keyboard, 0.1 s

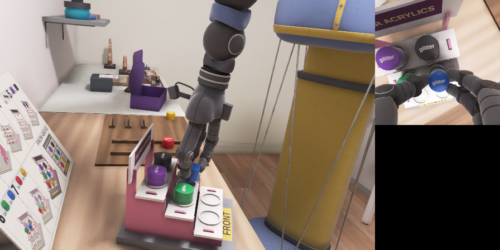R 36 293 568, -13 99 2, 41 4 91, 29, tips 0 -26 177, 15 25 178, -15 26 178. Base. Camera 1198, 3 34 94, 100 -10 0

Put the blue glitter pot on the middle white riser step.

> a1 f2 x15
